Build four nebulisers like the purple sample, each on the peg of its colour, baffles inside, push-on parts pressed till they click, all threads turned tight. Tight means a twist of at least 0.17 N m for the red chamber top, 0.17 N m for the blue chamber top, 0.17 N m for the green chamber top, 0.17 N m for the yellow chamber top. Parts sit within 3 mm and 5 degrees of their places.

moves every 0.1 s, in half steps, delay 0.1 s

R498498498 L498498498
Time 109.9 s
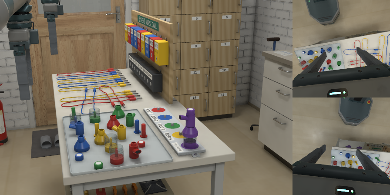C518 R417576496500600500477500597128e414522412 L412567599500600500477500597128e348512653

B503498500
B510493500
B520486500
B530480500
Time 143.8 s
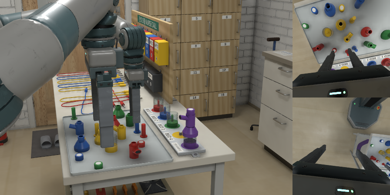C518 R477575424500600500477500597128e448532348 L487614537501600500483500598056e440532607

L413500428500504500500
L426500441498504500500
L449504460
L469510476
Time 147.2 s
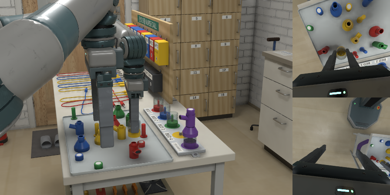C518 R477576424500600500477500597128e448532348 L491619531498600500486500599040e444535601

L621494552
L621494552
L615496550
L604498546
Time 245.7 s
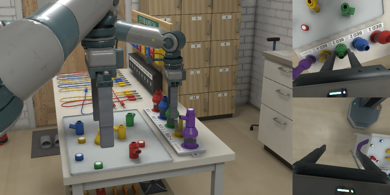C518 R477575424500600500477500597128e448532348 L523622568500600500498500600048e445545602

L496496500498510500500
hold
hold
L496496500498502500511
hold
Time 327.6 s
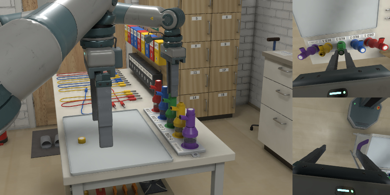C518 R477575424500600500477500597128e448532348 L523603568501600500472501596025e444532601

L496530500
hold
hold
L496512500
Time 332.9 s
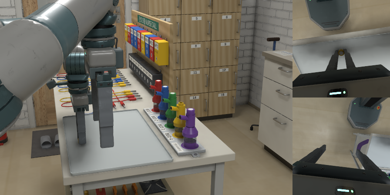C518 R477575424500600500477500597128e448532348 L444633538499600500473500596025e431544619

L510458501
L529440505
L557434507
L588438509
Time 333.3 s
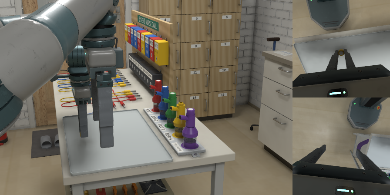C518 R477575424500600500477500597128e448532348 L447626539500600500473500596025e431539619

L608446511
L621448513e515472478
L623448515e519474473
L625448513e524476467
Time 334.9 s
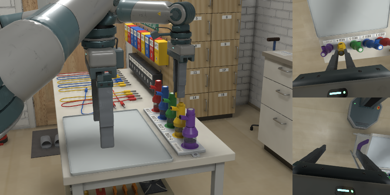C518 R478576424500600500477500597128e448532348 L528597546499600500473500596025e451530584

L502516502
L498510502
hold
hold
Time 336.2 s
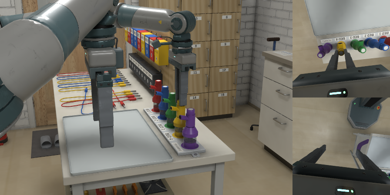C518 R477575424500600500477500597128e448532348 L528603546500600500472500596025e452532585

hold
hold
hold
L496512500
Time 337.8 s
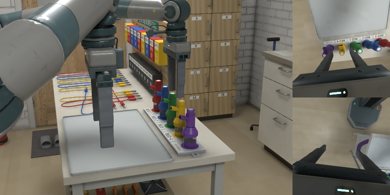C518 R477575424500600500477500597128e448532348 L522593545501600500473500596070e449527588

L394458475
L398462474e467462540
L409464477e472466532
L429474483
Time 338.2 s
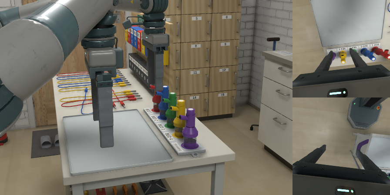C518 R477575424500600500477500597128e448532348 L505586540501600500473500596070e443520598

L452482488
L475492495
hold
hold
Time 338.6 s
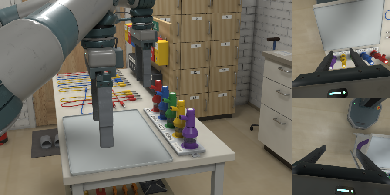C518 R477575424500600500477500597128e448532348 L497583538501600500473501596070e439516602

hold
hold
hold
hold
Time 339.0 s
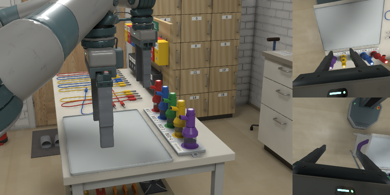C518 R477575424500600500477500597128e448532348 L497583538500600499473501596070e439517602

hold
hold
hold
hold
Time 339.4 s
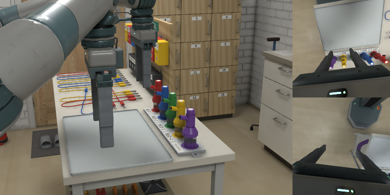C518 R477575424500600500477500597128e448532348 L497583538500600499473501596070e439517602

done
